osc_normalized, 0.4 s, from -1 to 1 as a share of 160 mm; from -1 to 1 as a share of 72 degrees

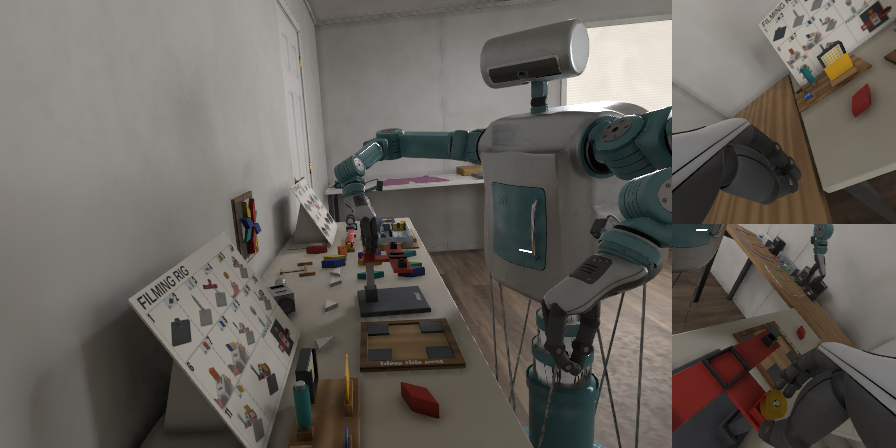R 462 -174 165, 1 -1 -100, 8 100 -1, 39, tips 15 19 124, 23 74 126, 6 74 125. L 406 482 155, 0 1 -100, -100 -1 0, 0, tips 14 -44 124, 24 -51 125, 6 -53 125. Base. Camera 797 906 454, -22 -96 -19, -97 24 -8

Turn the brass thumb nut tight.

[-0.002, -0.002, 0.000, -0.010, -0.002, 0.593, 0.17, 0.000, 0.000, 0.000, 0.000, 0.000, 0.000, 0.000, 0.000, 0.000, 0.000, 0.000, 0.000, 0.000, 0.000, 0.000, 1.00, 0.000, 0.000, 0.000, 0.000, 0.000, 0.000, 0.000, 0.000, 0.000, 0.000, 0.000, 0.000]
